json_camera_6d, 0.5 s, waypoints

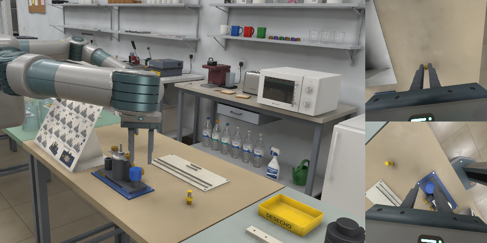R -143 130 1170, -5 96 28, -100 -5 1, 49. L -228 52 1594, -5 96 28, 74 -16 66, 15. Base. Camera 590, 5 -96 -28
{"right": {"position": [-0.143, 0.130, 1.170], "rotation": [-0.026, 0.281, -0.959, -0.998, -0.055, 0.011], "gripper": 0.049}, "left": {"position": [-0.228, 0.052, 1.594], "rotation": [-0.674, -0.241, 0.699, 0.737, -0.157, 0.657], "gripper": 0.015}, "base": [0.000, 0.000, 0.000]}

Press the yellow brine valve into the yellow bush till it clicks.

{"right": {"position": [-0.033, 0.141, 1.131], "rotation": [0.719, 0.233, -0.655, -0.693, 0.172, -0.700], "gripper": 0.036}, "left": {"position": [-0.221, -0.002, 1.466], "rotation": [-0.674, -0.242, 0.698, 0.737, -0.154, 0.658], "gripper": 0.009}, "base": [0.000, 0.000, 0.001]}
